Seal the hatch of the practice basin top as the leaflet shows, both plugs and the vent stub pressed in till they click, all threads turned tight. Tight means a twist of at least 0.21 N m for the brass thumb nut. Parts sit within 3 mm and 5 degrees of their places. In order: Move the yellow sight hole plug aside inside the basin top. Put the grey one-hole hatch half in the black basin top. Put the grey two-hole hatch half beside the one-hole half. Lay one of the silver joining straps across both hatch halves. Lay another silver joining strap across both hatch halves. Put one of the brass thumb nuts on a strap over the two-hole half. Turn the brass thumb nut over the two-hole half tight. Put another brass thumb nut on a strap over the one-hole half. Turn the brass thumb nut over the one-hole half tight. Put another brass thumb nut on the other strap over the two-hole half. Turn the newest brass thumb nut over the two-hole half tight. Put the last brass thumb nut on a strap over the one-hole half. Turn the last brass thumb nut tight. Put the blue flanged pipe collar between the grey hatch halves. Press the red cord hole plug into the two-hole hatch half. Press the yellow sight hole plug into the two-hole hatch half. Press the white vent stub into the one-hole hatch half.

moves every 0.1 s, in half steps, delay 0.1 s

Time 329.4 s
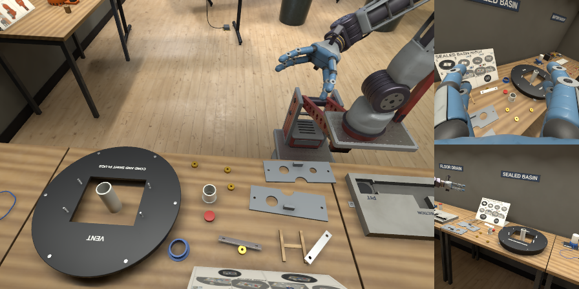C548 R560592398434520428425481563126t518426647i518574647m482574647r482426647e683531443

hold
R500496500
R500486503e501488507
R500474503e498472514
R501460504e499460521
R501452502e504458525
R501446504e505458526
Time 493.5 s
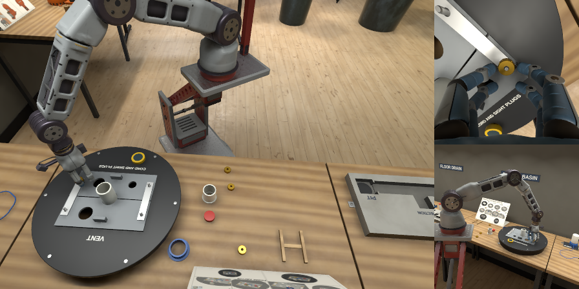C548 R383684377500600501419499559033t518475647i518525647m482523646r482477646e432553422

R482500504500380500500
R482500499502380499500
R483500498502380499500
R484500495500380500500
R485500491500380500500
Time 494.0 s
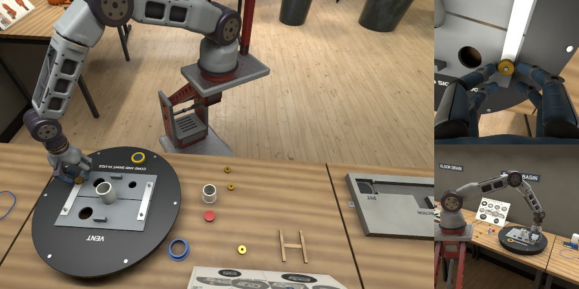C548 R379684378500600501409500459033t518475647i518525647m482523646r482477646e430555422

R486500485500380500500
R491500482500380500500
R495500484500380500500
R499502483500380500500
R501504482502380499500
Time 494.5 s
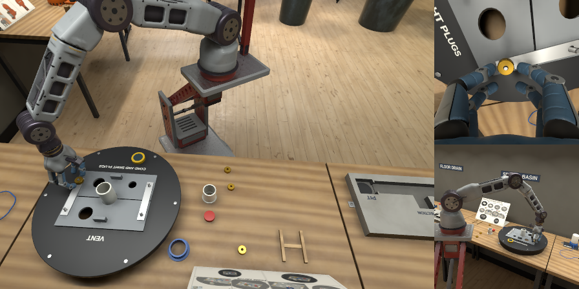C548 R376684374500600500491500400033t518475647i518525647m482523646r482477646e430558421

R504504482503388500500t501502500i500497499m500499500r500501500
R504504489500426500500t501505500i500494499m500496500r500504500
hold
Rt500505500i500495500m500496500r500504500
Rt500502500i500499500m500496500r500504500
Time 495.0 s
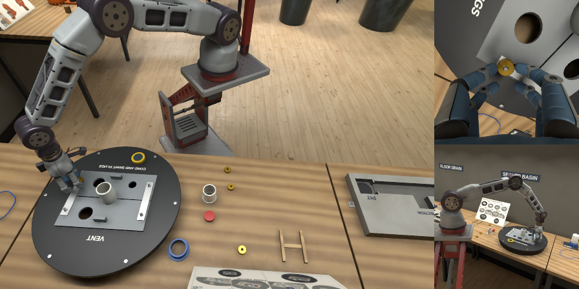C548 R377685371500600500553500415025t519479647i518520646m482520646r482480646e430560420

Rt500500499i500501500m500496500r500504500
Rm500496501r500504501
Rt500507498i500492498m500494498r500506498
Rt500517494i500477491m500481491r500519491
Rt500526489i500465482m500470482r500531482
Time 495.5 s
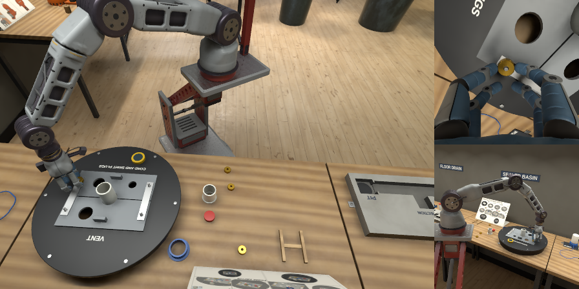C548 R377685371500600500552500415023t519480646i518519646m482513646r482486646e430560420

Rt500527487i500463480m500472483r500528483
Rt500528486i500463479m500477486
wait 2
R498498507500546500500
R495498514500594500500
R496498518500618500500
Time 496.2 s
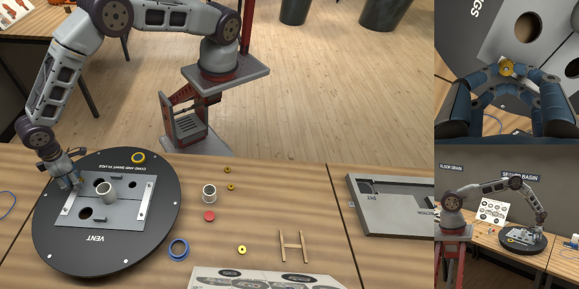C548 R376685372500600500534500406020t519482646i518518646m482505641r482495641e430560420

R501500517500620500500
R505500516500620500500
R508498517498620501500
R511498514498620501500
R514500512500620500500
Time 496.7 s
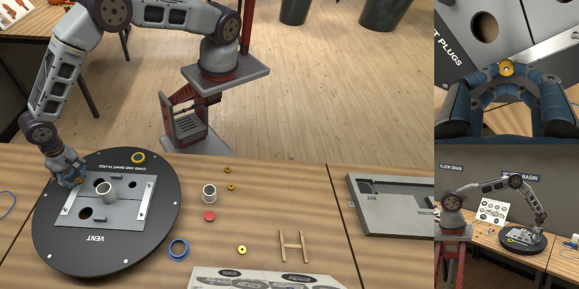C548 R377685377499600500435500424020t519482646i518518646m482505641r482495641e430556422

R516500508500620500500
R518498504500620500500
R518498501498622501500
R518500496498622501500
R517498492498620501500
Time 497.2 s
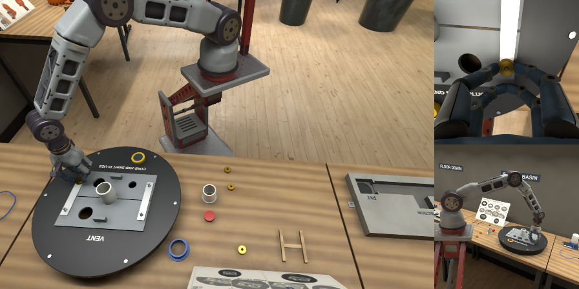C548 R381685378499600501402499520020t519482646i518518646m482505641r482495641e432554422

R515498490500616500500
R511498491500592500500
R507498492500566500500
R503498495498550501500
R503498495498546501500
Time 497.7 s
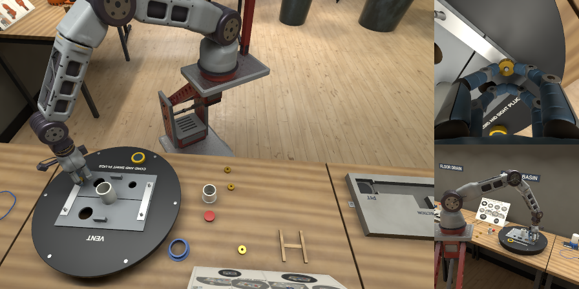C548 R384685376500600501446499584020t518482646i518518646m482505641r482495641e433553420

R502498493500546500500
R502498493500548500500
R502498493500548500500
R502498493498546501500
R501498494500546500500
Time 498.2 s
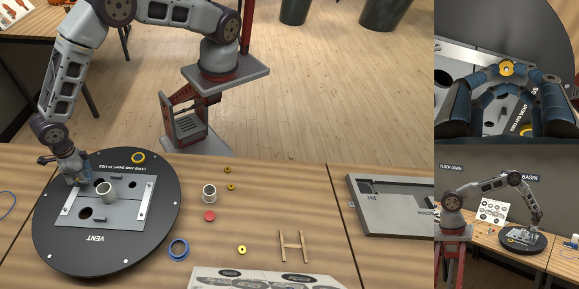C548 R385685375500600501484499599020t518482646i518518646m482505641r482495641e434554420

R499498493500548500500
R499500493500550500500
R499498493500548500500
R499498493500548500500
R495498494500546503500
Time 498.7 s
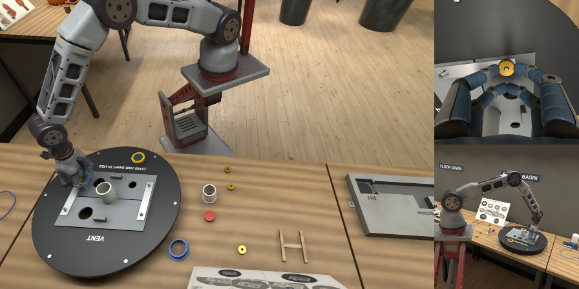C548 R386685373501600501524499597020t517483646i518518646m482505641r482495641e434555419

R493498498500530503500i499463480
Ri499463480
R494498502500504500500i498463480
Ri498463480
Ri498463480
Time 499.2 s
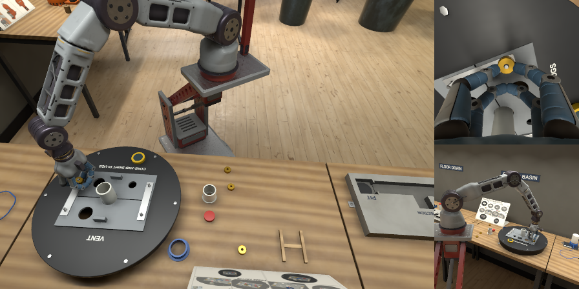C548 R386685372500600501540499592019t517483646i518518646m482505641r482495641e434555418

Rt501520491i498471487m500483491r500517491
Rt501507498i499489497m500494498r500506498
Rt500499500i500500501m500499500r500500501
Ri500501500m500500499r500499500
Rm500500499
R497502502t500500499i500500499m500501499r500500499
Rt500498499i500502499m500502500r500498499
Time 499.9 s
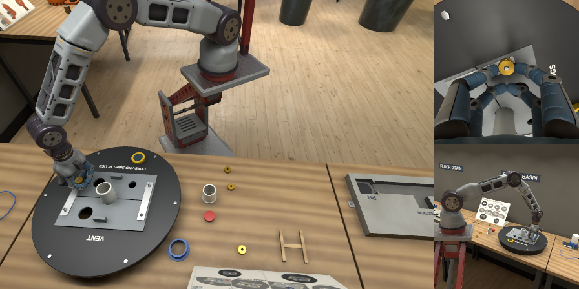C548 R385685372500600500541500591025t517480646i518521647m482507642r482493642e434555419

Rt501495500i500504500m500509502r500491502
Rt502494500i500505499m500512503r500487503
Rt502497501i500503500m500512504r500487504
Rt501500500i500500501m500509503
Ri500499501m500506502r500495502
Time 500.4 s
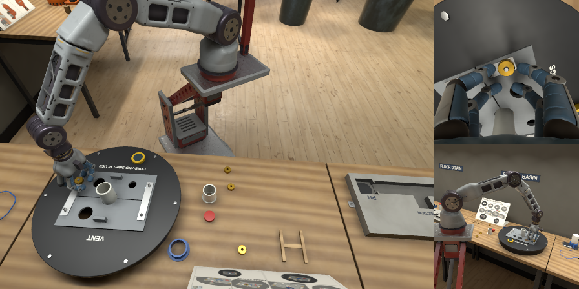C548 R385685372500600500541500591034t518475646i518525646m482519645r482480645e434555419

Rt500501500r500497501
hold
hold
R503488500
R506472501498498501500
R520454502495492504500
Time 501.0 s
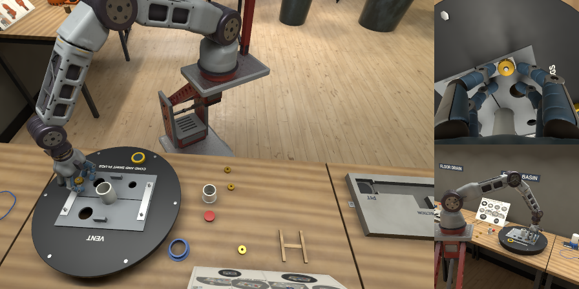C548 R385683372500600500541500591032t518476646i518524647m482523646r482477647e435553419

R536442504493484508500t500498500i500502500m500503500r500497500
R562428508490474513500
R581424510487468515500
R597432513484462518500
R605450514485458519500
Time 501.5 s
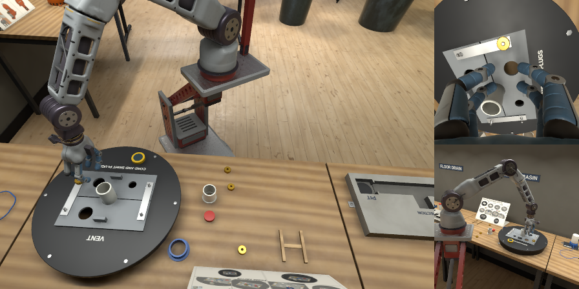C548 R399667373491599491521511597036t518474646i518526647m482526646r482474647e449530425

R614476515483456521500
R621500515483454521500
R625522517485452519500
R626532516489452519500
R627538513494452518500
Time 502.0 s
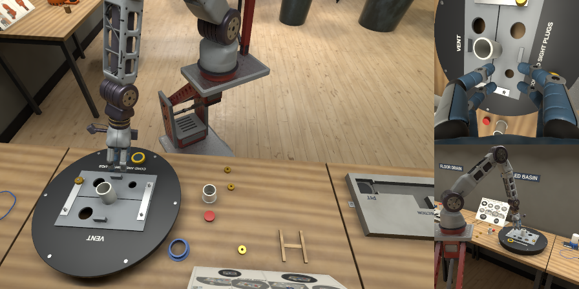C548 R428665376480594471478525594036t518474646i518526647m482526646r482474647e464519425

R628538512497450515500
R625538514500448513500
R625536514503446510500
R625538514505444509500
R625536514505444509500
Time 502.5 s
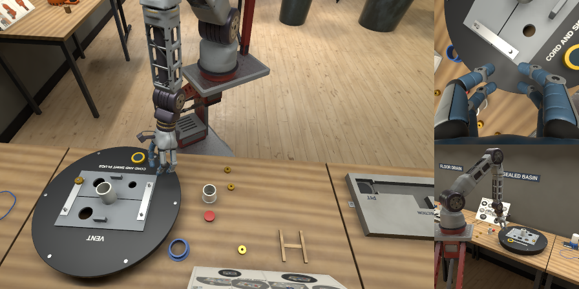C548 R460674379484591462436519574036t518474646i518526647m482526646r482474647e478523414

R625538514503444510500
R625536514503442510500
R624538515501440512500
R622536514500440510500
R618538512500442510500
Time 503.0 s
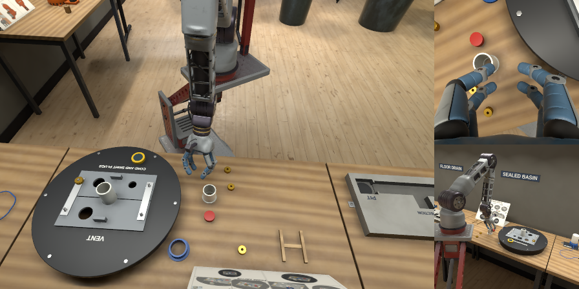C548 R493684381494591459406509533036t518474646i518526647m482526646r482474647e498532401

R610534511500444510500
R591528510501454507500
R569522507499466506500
R538512503500480503500
hold
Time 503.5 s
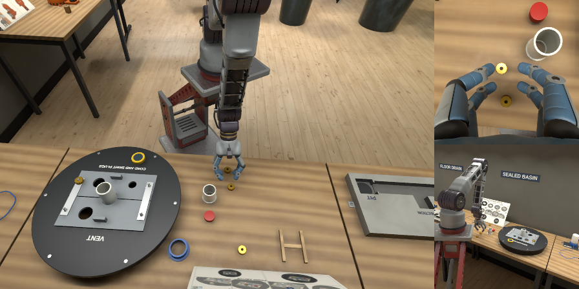C548 R517691383504591459400502494036t518474646i518526647m482526646r482474647e516539397

hold
hold
R500506500513500500500
R500512497525500503500
R501518492539502505500
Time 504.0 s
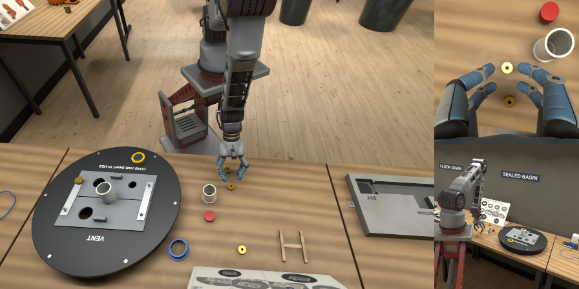C548 R517692384505593464400502492036t518474646i518526647m482526646r482474647e516538398

R502522493548502506500
R501526494543500507500
R499530496535500506500
R500532497522500503500
R500530497
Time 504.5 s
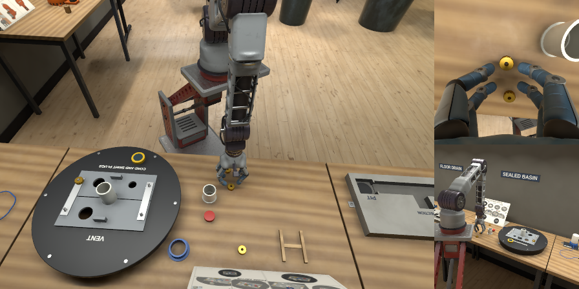C548 R517699383500600498400500493036t518474646i518526647m482526646r482474647e516542396

R500522500503500500500
R500516500
R500508500
hold
hold
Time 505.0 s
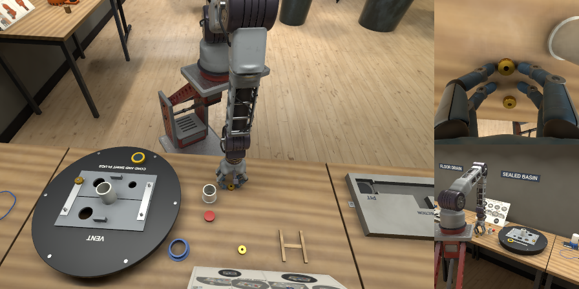C548 R517703383500600500400500493036t518474646i518526647m482526646r482474647e516546394

hold
Rt500503500i500496500m500497500r500504500
Rt500506500i500494500m500493500r500505500
Rt500504500m500495500r500505500
Rt500504500i500494500m500495500r500505500
Rt500504500i500495500m500495500r500505500
Rt500504500i500499500r500505500
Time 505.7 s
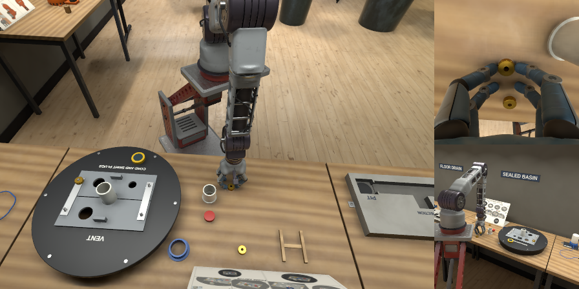C548 R517703383500600500400500493025t518479646i518520647m482520646r482480647e516546394

Rt500502499i500495498m500497499r500503499
Rt500506498i500488496m500492497r500508497
Rt500510496i500482493m500487494r500513494
Rt500511496m500488495r500513495
Rt500513495i500482493m500491496r500510496
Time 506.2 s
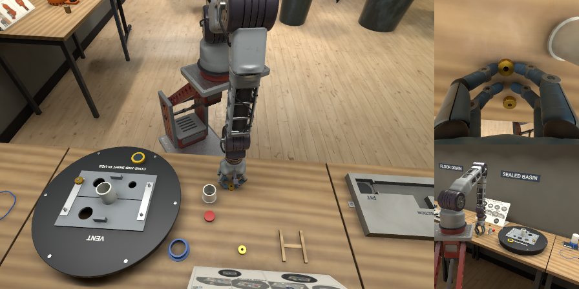C548 R517703383500600500400500493022t518480646i518518646m482509643r482491643e516546394

Rm500495499r500505499
hold
hold
R499490498500498500500
R496480498500494500500
R486462495500484500500
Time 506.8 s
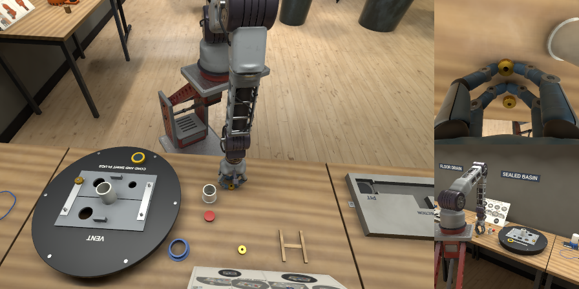C548 R517701383500600500400500492021t518481646i518518646m482506643r482494643e516544395

R475444494500470500500
R460424488500454500500
R449412484500440500500
R442402482500428500500
R437400481500422500500
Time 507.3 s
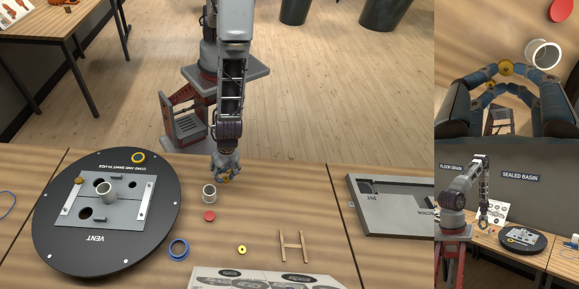C548 R507682380500600500413500451021t518481646i518518646m482506643r482494643e506527405

R427410478501422502500
R419426474501424502500
R409446472501426502500
R400464469500426500500
R390482464500428500500
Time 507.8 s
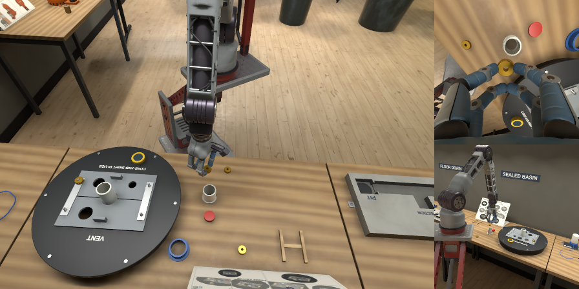C548 R485664374500600500462500407021t518481646i518518646m482506643r482494643e493517416

R385494463501428502500
R382500463501428502500
R382498463500426500500
R381498461498424501500
R381498461498422501500
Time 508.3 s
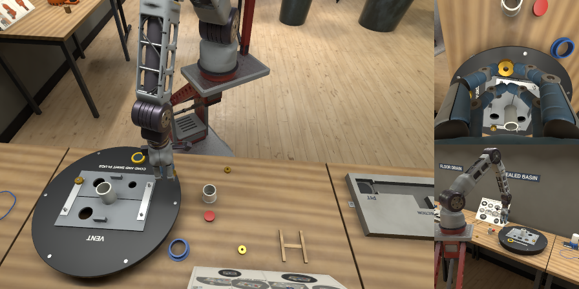C548 R455663365501600500526500403021t518481646i518518646m482506643r482494643e475523415

R382498463500422503500
R382498463501422502500
R382498463501420502500
R381498461498420501500
R382498463498418501500
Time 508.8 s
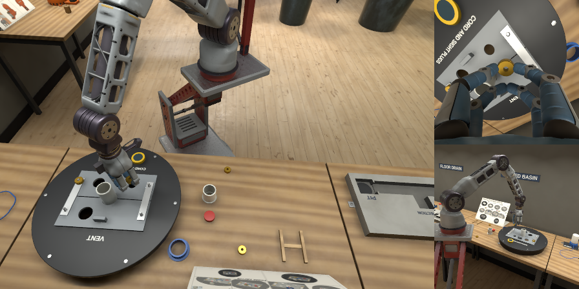C548 R424663356500600500582500443021t518481646i518518646m482506643r482494643e460533413

R384502461498418501500
R385510463500416500500
R388522463500416500500
R395536466498416501500
R404548468498420501500
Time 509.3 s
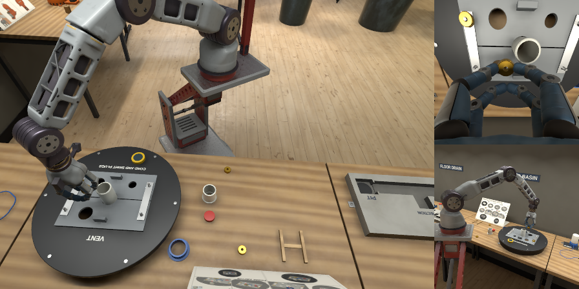C548 R395667347501600500599499512021t518481646i518518646m482506643r482494643e444553410

R420552476500432503500
R440552481500446503500
R462540487498466501500
R481530492498482501500
R492514496
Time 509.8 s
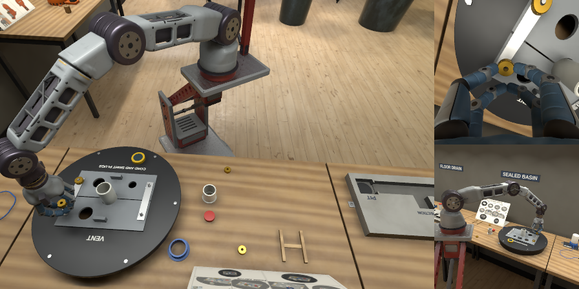C548 R381678343501600500586499551021t518481646i518518646m482506643r482494643e437574408

hold
hold
hold
R502500499
R502502499
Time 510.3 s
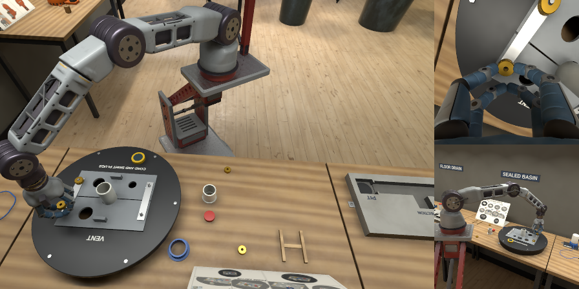C548 R381679343500600500586500552021t518481646i518518646m482506643r482494643e437575408

R502506499
R502508499500498500500i500483494
R502510499
R500510500
R500514500
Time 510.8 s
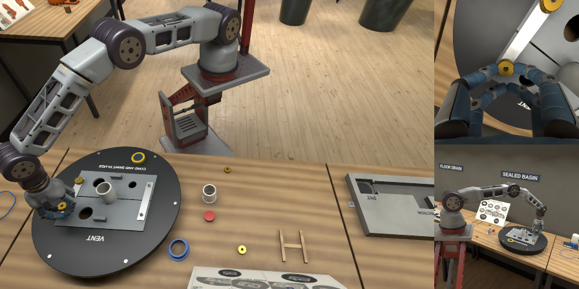C548 R381681343500600500585500553021t518481646i518518646m482506643r482494643e437576407

R500514500
R500514500
R500510500
R500506500
R500502500
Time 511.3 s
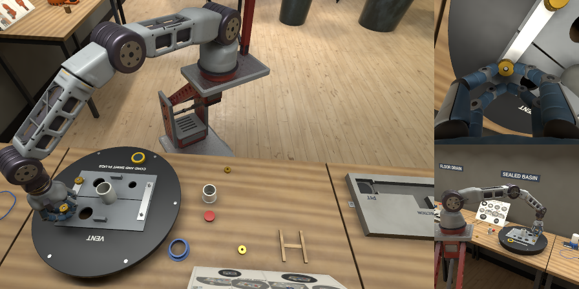C548 R381684343500600500585500553021t518481646i518518646m482506643r482494643e437579407

hold
hold
R493500498500550500500
R485500494500598500500
R482500496499622498500
R482500499499624498500
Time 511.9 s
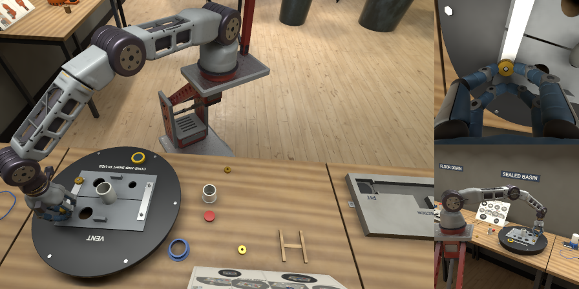C548 R379684342500600500600500501021t518481646i518518647m482506643r482494643e436582407

R481500505500626500500
R483500508500626500500
R486500511500624500500
R488500514500624500500
R492500516500624500500
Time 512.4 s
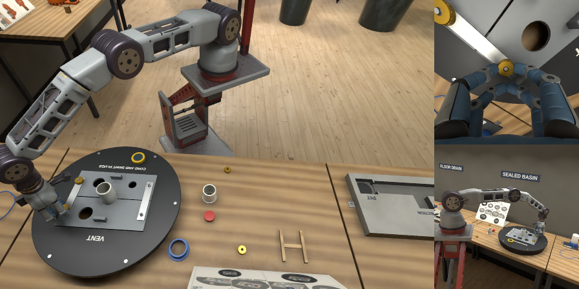C548 R375684344500600500547500412021t518481646i518518647m482506643r482494643e434584409

R495500519500624500500
R499500518500624500500
R504498518500626500500
R508498517498626501500
R510500515498624501500
